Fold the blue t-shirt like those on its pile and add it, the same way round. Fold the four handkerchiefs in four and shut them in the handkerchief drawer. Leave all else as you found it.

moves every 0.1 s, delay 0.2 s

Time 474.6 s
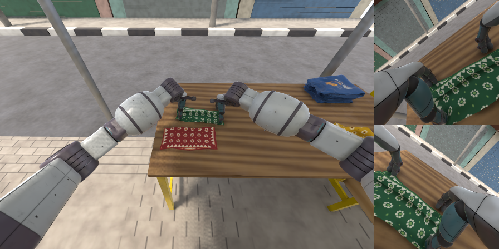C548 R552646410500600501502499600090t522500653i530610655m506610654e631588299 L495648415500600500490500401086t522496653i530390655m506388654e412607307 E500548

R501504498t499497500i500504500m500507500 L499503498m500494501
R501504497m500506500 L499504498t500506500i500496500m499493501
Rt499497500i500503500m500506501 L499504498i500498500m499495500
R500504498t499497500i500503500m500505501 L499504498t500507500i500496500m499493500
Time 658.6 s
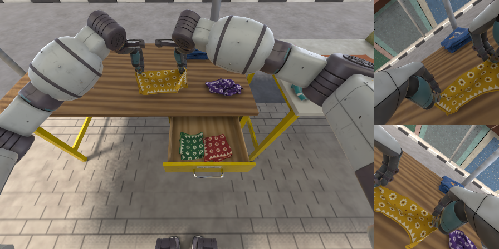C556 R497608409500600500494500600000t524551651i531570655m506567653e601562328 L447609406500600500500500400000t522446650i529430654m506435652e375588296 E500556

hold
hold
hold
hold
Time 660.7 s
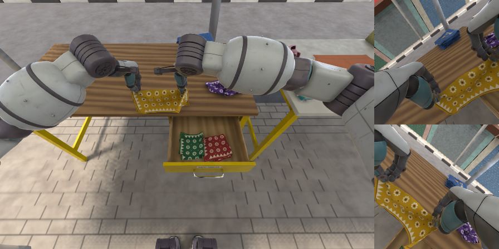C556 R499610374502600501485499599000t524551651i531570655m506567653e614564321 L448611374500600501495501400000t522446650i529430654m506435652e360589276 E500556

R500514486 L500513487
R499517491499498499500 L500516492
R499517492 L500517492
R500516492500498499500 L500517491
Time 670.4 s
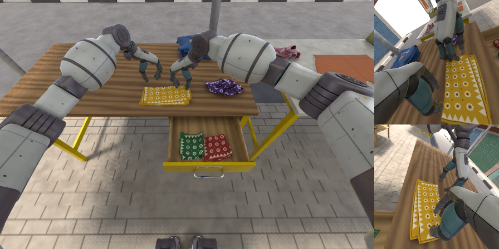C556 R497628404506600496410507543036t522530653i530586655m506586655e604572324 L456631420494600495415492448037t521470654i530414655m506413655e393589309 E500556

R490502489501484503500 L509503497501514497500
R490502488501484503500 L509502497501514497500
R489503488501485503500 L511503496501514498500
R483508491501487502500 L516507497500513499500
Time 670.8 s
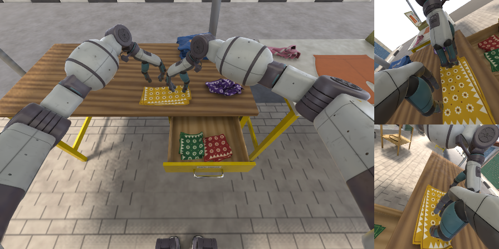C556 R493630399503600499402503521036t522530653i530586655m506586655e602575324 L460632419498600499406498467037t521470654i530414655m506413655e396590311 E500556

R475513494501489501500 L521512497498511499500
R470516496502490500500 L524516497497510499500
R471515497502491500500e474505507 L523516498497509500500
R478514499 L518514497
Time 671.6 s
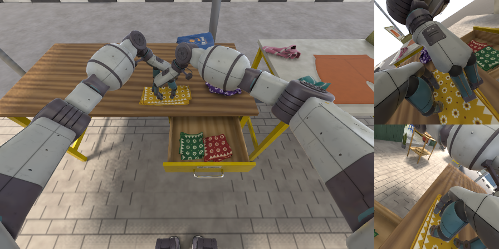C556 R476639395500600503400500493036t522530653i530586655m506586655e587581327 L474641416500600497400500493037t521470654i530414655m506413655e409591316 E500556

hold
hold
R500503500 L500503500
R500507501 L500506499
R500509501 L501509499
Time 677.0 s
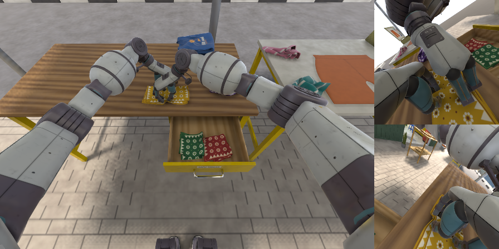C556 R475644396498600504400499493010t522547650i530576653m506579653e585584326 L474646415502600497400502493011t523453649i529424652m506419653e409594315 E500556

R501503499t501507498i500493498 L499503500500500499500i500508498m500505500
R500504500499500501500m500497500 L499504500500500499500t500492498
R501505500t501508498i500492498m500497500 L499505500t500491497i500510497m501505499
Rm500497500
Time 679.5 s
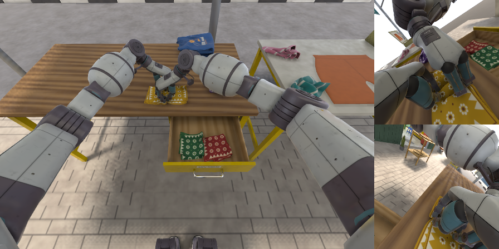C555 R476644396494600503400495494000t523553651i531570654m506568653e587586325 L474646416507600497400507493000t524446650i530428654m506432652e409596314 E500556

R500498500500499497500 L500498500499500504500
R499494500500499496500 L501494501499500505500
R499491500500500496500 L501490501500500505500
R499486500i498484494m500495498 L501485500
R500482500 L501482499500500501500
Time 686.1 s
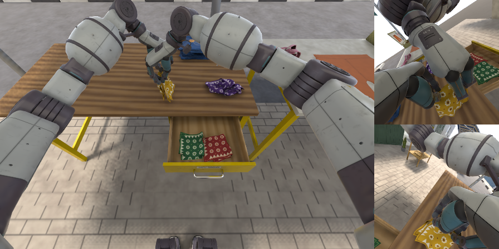C556 R474607387500600503400500494000t522553651i530570655m506565653e591567330 L473609407500600497400500494000t523446651i530428654m506433652e400583317 E500556

R493499464499501500500e511500496 L495499463499501500500
R493500460499501500500e512500496 L494501459499501500500
R493500455499501500500e512503494 L493502454499502500500
R494502452499502500500e511506494 L493503451499502499500
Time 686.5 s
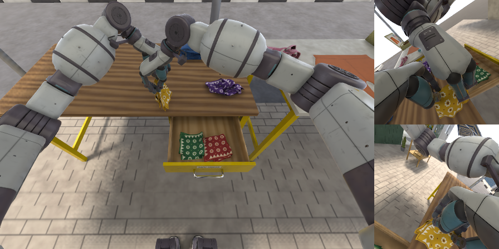C556 R471607372500600504400501496000t522553651i530570655m506565653e597568328 L471608392499600497400499496000t523446651i530428654m506433652e390588308 E500556

R494501452e510505494 L494502452499502499500
R494504452500501500500e507506495 L494504452499502500500
R494504455500501500500e505506495 L494504454499502500500
R495514461499501500500e504511495 L495514460
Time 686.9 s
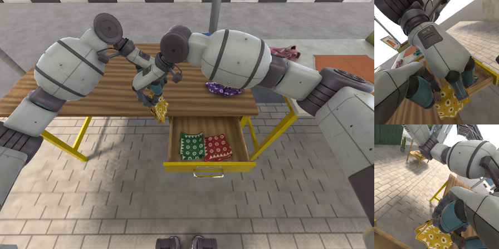C556 R468608352500600504400500498000t522553651i530570655m506565653e601570326 L469609372500600498400500498000t523446651i530428654m506433652e379592296 E500556

R497522468e503515493 L496523467
R498529472e503518492 L497530472
R498529475 L498529475
R500532483 L500532483
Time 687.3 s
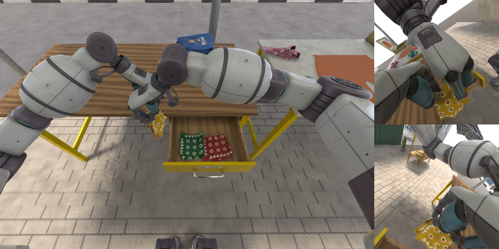C556 R467614337501600504400501499000t522553651i530570655m506565653e603574324 L467616356499600497400499500000t523446651i530428654m506433652e370595285 E500556

R502534492 L503533493
R504536499 L504536499
R506535500 L506536500
R511530499 L511531500
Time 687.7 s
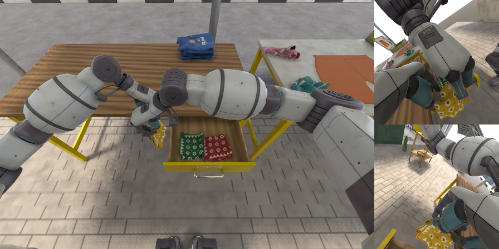C555 R467628331501600504400501499000t522553651i530570655m506565653e604582320 L467630351500600497400500500000t523446651i530428654m506433652e368599276 E500556

R517525500 L516525499
R520523500e519504487 L519522499
R521522500500500501500e519503487 L521521500
R521518500500500502500 L521518501500500501500
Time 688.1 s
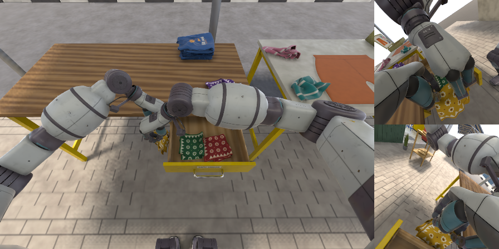C556 R472640331501600504400501499000t522553651i530570655m506565653e608588315 L472642350500600496400500500000t523446651i530428654m506433652e371605275 E500556

R522514500500500502500 L522514500500500502500
R522511500500500503500 L522511500501500503500
R523512500500500503500 L523511500501500504500
R523512500500500503500 L523511500500500504500
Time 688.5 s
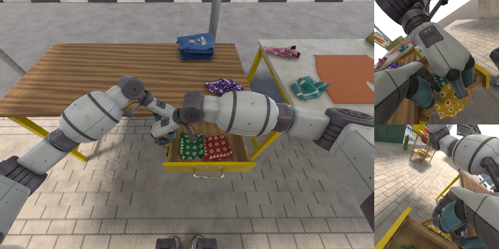C556 R481647331498600504400498499000t522553651i530570655m506565653e617589309 L481649350498600496400498500000t523446651i530428654m506433652e377610277 E500556

R522511500500500503500 L523511500500500503500
R522511500499500503500 L522511500500500502500
R522510500500500503500 L521510500501500502500
R521510500500500502500 L521508500501500502500e515504510
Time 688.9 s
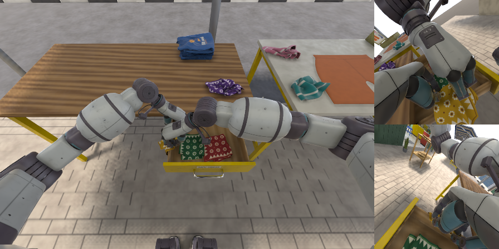C556 R490652331493600504400493499000t522553651i530570655m506565653e626590301 L490654350492600496400492500000t523446651i530428654m506433652e385613282 E500556

R521510499500500502500e517495487 L521508500500500502500e515503510
R521509500500500502500 L521509500500500502500
R520508500500500502500 L519509500500500502500
R512505500 L513506500
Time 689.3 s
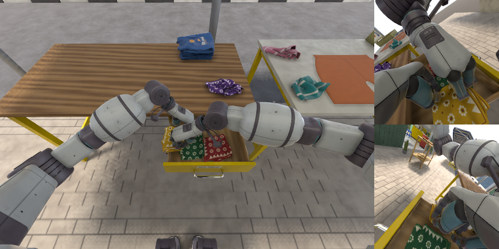C556 R499656331490599504401490499000t522553651i530570655m506565653e634589295 L499658350489599496401489500000t523446651i530428654m506433652e392615286 E500556

R505502500
hold
hold
hold
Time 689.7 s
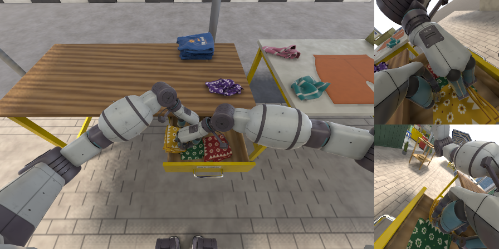C556 R503658331488599504401488499000t522553651i530570654m506565653e638588291 L503660350488599496401488500000t523446651i530428654m506433652e396616288 E500556

hold
hold
hold
hold
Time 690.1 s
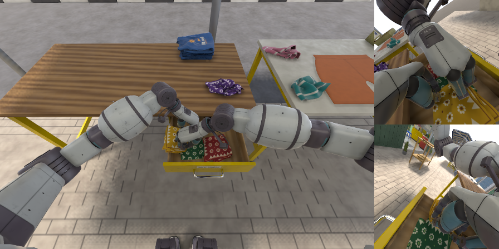C556 R503658331489599504401489499000t522553651i530570654m506565653e638588291 L503660350488599496401488500000t523446651i530428654m506433652e396617288 E500556

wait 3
R506502500500501501500 L506502500500500501500
R511504500500501502500 L511504500500500502500
R515505500500500503500 L515505500
R515504501 L514504500501500502500
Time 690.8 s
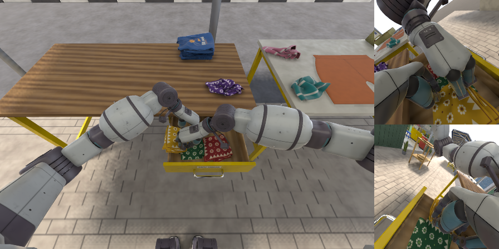C556 R505658331488599504401488499000t522553651i530570654m506565653e639588291 L505660350487599496401487500000t523446651i530429654m506433652e397617288 E500556

R514504501500501502500 L514504500
R513505500499501502500 L513504500501500502500
R512506500 L511506500
R509506500500500501500 L509506500500500501500
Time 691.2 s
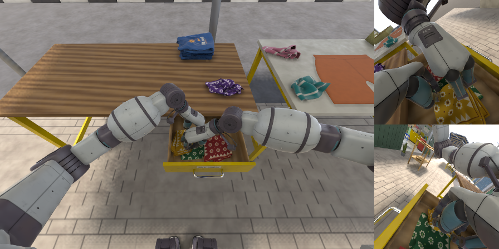C556 R510660331485599504401485500000t522553651i530570654m506565653e643587286 L510662351485599497401485500000t523446651i530429654m506433652e402618291 E500556

R507506500500500501500 L507507500
R506506500 L506506500
R507506500500500501500 L506505500500500501500
R507506500 L507505500
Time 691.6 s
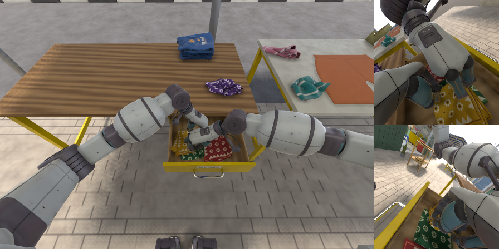C556 R514663331483598503401483500000t522553651i530570654m506565653e645586283 L514665350483599497401483500000t523446651i530429654m506433652e406619292 E500556

R506507500500500500500 L506506500500500500500
R504506500500500499500 L504508500500500499500
R503507500500500498500 L503507500500500498500
R503506500500500498500e500498503 L504506500
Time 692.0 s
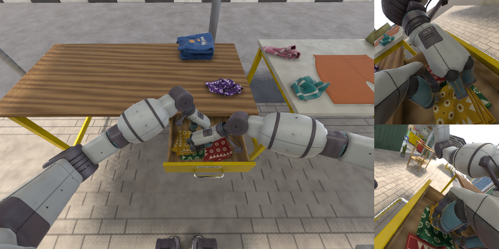C556 R516665331482598503402482500000t522553651i530570654m506565653e646587281 L516667350483598497402482500000t523446651i530429654m506433652e408620292 E500556

R504507500500500498500e500498502 L504506500500500498500
R504506500e500499501 L503507500
L502504501501500499500
L501502500
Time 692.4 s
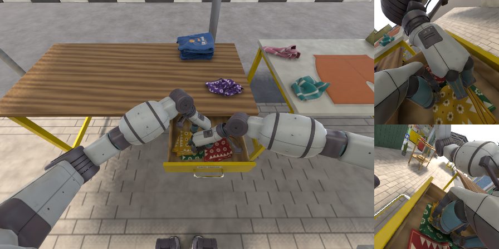C556 R518668331485599503401485500000t522553651i530570654m506565653e646586281 L518670350485599496401485500000t523446651i530429654m506433652e409621291 E500556

R500500500
hold
hold
hold
R500499500500500499500t502518493i499484494 L500500500499500499500t501484493i499516494
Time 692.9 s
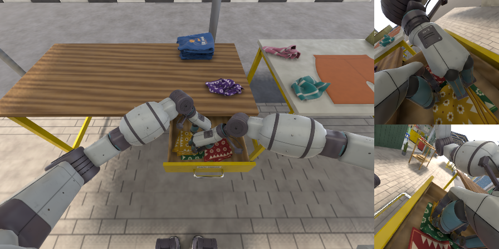C556 R518668331485599503401485500000t522553651i530570654m506565653e646586281 L518670350486599497401486500000t523446651i530429654m506433652e409622291 E500556

R500499499t501508497i499491496m500500499 L500499500t500495498i499509497m499500500
R500498499500499499500t500494501i499501499m500507501 L500498500t499508502i499500500m500495502
R501498499t499493502i500501500m500505502 L500498500500499500500t498510502i500499500
R501498500t500488502i500504500m500508502 L501498500t499515503i500495501m500491502
R501498500t500492502i500503501m500503501 L501498500t499508502i500497501m500497501
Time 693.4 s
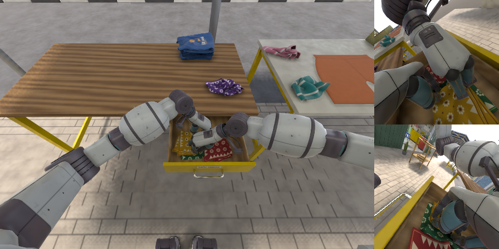C556 R519668331486599503401486500000t522552651i530570654m506567653e646586282 L518670350486599496401486500000t523448651i530429654m506431653e409622291 E500556

Rt500493500i500505500m500505500 Lt500506500i500496500m500496500
R500498501t500493500i500507500m500506500 L500498500t500505500i500494500m500495500
R500498501m500506500 L500498500
R501496500 L500496500t500503500i500496500
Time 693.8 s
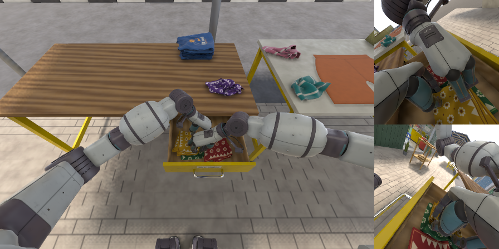C556 R519667331486599503401486499012t521541654i530574655m506574655e647586282 L519669350486599496401486499015t521460654i530425655m506425655e409622291 E500556

R501492500m500502500 L501492500
R501488500 L501488500
R501483501 L501482500
R501479500 L501478500
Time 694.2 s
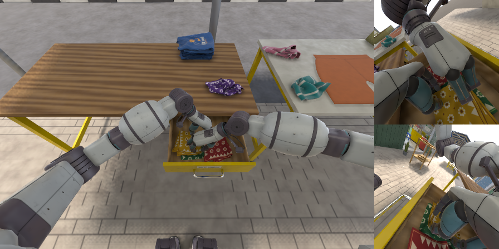C556 R519665331486599503401486499024t521536653i530580654m506580655e647585282 L519667350486599496401486499024t521464653i530420655m506420655e409621291 E500556

R500476500 L501476501
R502475500500501499500t500499500i500502500m500501500 L500476500t500501500i500499500m500499500
R507469501499503496500t500497500i500503500m500503500 L496470501501499496500t500503500i500497500m500497500
R514463500498506493500e510476501 L492462503502497493500
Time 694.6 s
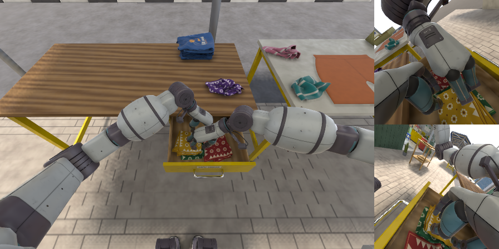C556 R519657331487599503401487499024t521536653i530580654m506580655e649582282 L519659351487599496401486499024t521464653i530420655m506420655e409619294 E500556

R516460499497507491500e510473502 L489459504502496491500
R515462499497507491500e508476503 L490461503502496491500
R510476500498505494500 L494476502501498494500
L498492501
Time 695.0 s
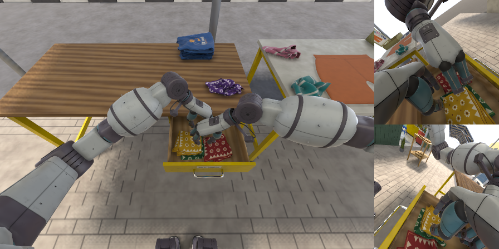C556 R524643331495600502400495507030t521533653i530583654m506583655e653573282 L517644352495600499400495495030t521467653i530417655m506417655e404617294 E500556

R501500501
hold
hold
hold
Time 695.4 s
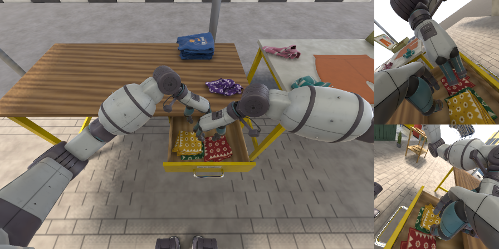C556 R527636330500600500401500511030t521533653i530583654m506583655e654569282 L516638352500600500400500493030t521467653i530417655m506417655e401616292 E500556

hold
hold
hold
R514493509500506500500t500499500i500501500m500501500 L498494507500494500500t500501500i500499500m500499500
R528486518500513500500 L496487513500489500500
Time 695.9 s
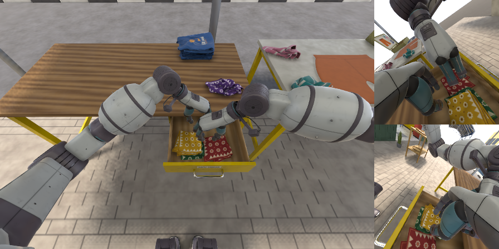C556 R527636330500600500401500511030t521533653i530583654m506583655e654569282 L516638352500600499400500493030t521467653i530417655m506417655e401616293 E500556

R537482523500517500500i500501500 L496482515501487500500
R537483523499517500500 L497483514501487500500
R536483524500517500500 L496483515500486500500
R535483524500517500500e513483481 L495484516500486500500
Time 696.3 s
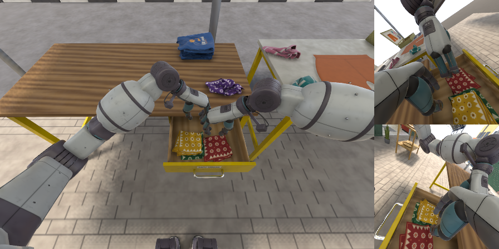C556 R536632336500600500403500526031t521532653i530584654m506584655e659565276 L514634356500600499402500481031t521468653i530416655m506416655e401615293 E500556

R535483523500517500500e512482482 L495484516500487500500
R536482523500516500500 L496483515501487500500
R536483522500516500500 L496483515501486500500
R535485523500517499500 L497485515501486500500
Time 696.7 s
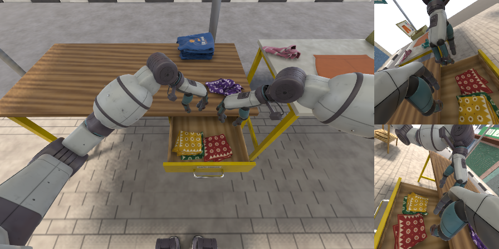C556 R551625346500600499413500549032t521532653i530584654m506584655e665558268 L512627363500600499407500462032t521468653i530416655m506416655e401613295 E500556

R529491527501518499500 L501492518500486500500
R523499531501518499500 L505500521500486501500
R520505533500518500500 L507504523500486501500
R520505534500518500500 L508504523501485500500
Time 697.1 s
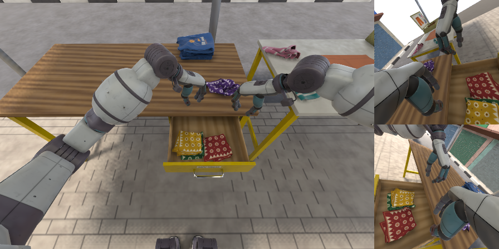C555 R565619357500600499427500568032t521532653i530584654m506584655e668554263 L511621370501600500417500444032t521468653i530416655m506416655e404612298 E500556

R520505534501518499500e495502511 L508504522501485500500
R519504533501517499500 L508504522501485500500
R518504533501518499500 L507504522501485500500
R519505533501518499500 L508504522501486500500
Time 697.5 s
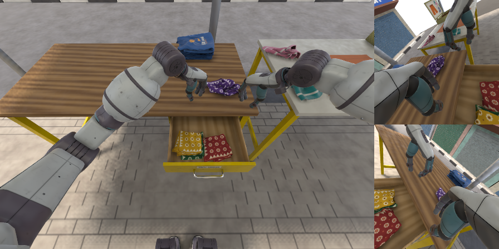C556 R574620370499600499447500585032t521532653i530584654m506584655e666555266 L514623379500600499431500428032t521468653i530416655m506416655e410613300 E500556

R519505533501518499500 L508504522501486501500
R519504534501518499500 L508504522501485501500
R519505533501518499500 L508505522501485500500
R517505531501517499500e490505517 L507505521501486500500
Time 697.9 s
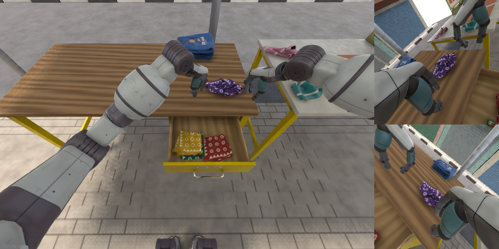C556 R582622384499600499471500596032t521532653i530584654m506584655e663558271 L518624389500600499447499415032t521468653i530416655m506416655e419614304 E500556

R510503520501511499500 L505503513501491500500
R504500508
L500500500
hold
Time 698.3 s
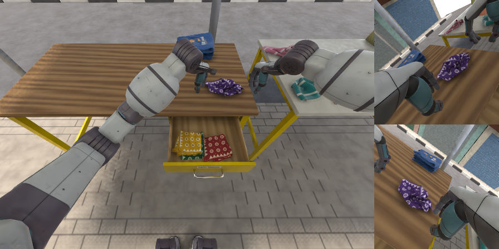C556 R589623396499600500493500600032t521532653i530584654m506584655e659560277 L520626396500600499464499407032t521468653i530416655m506416655e426614306 E500556

R499501499500499500500 L502500500500502500500t500501500i500499500m500499500
R502501500500498500500 L510500504500507500500t500505500i500496500m500495500
R506501501500497500500 L519498508500512500500t500506500i500494500m500494500e507489512
R507500501500496500500 L524496510500515501500
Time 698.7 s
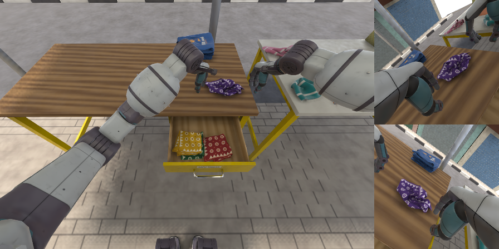C555 R589623396500600500493500600032t521532653i530584654m506584655e660560278 L521626397500600500464500407032t521468653i530416655m506416655e427614306 E500556

R507500500500496500500 L524496510500516500500
R507500500500496500500 L524497510500516500500
R507500500500496500500 L524497510500516499500
R507500500500496500500 L525496510501516499500
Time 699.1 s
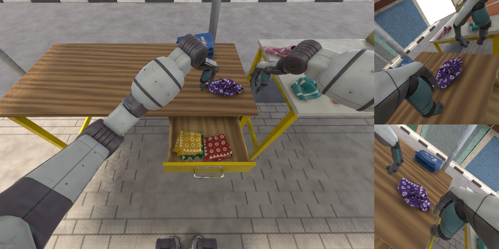C556 R591623396500600500488500599032t521532653i530584654m506584655e660559276 L529624400499600500446500416043t521473653i530410655m506410655e431609312 E500556

R507500500500497500500 L524497510501516499500
R507500500500497500500 L524497509500516500500
R507500500500496500500 L524497510500516500500t501501500
R508500501500496500500 L525499510500516499500t501503500i500498500m500498500
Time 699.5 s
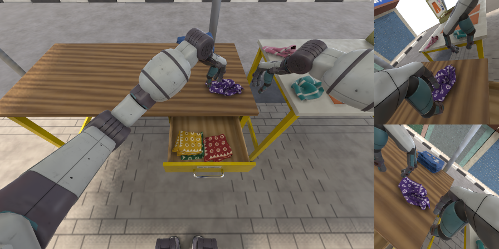C556 R594623396500600500483500598032t521532653i530584654m506584655e661559275 L540623404500600501428500431044t521474653i530410655m506410655e438604317 E500556

R510500502500496500500 L526502511500516499500
R511500502500496500500 L526503511500517500500t500502500
R511500502500496500500 L527502512500517500500
R511500502500496500500 L527503512500516500500
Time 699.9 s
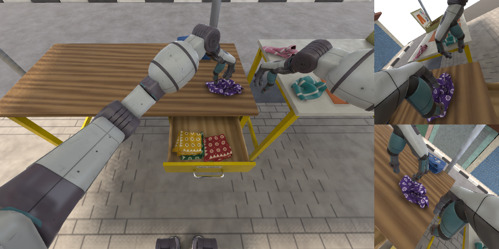C556 R598623397500600500477500597032t521532653i530584654m506584655e662558273 L550623409500600500414500450047t522476653i530408655m506409655e448597322 E500556

R511500502500496500500 L528503511500516499500e532472512
R511500502500496500500 L527503511500517499500e532465513
R509500502500496500500 L524502511501516500500e534463511
R506500501500497500500 L515501507501509500500e523477506
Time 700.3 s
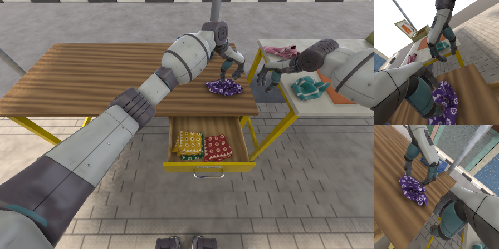C556 R602623398501600500471500596032t521532653i530584654m506584655e663557272 L561624413500600500404500472048t521476653i530408655m506408655e461587327 E500556

L506499503e508492503
hold
hold
hold
